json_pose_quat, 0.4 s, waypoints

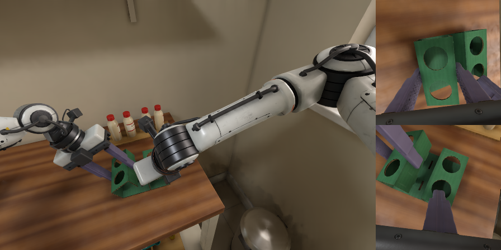R 472 -34 924, 50 13 -86, 27 -96 1, 0. L 523 70 909, 1 -46 -89, 2 -89 46, 64. Base. Camera 150 -25 1348, 75 -24 -62, -31 -95 0
{"right": {"position": [0.472, -0.034, 0.924], "rotation": [0.032, -0.955, -0.131, -0.265], "gripper": 0.000}, "left": {"position": [0.523, 0.070, 0.909], "rotation": [0.235, 0.972, 0.010, 0.002], "gripper": 0.064}, "base": [0.000, 0.000, 0.000]}

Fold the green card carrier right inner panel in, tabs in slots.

{"right": {"position": [0.472, -0.035, 0.913], "rotation": [0.033, -0.957, -0.131, -0.256]}, "left": {"position": [0.525, 0.053, 0.902], "rotation": [0.101, 0.995, 0.009, 0.000], "gripper": 0.063}}
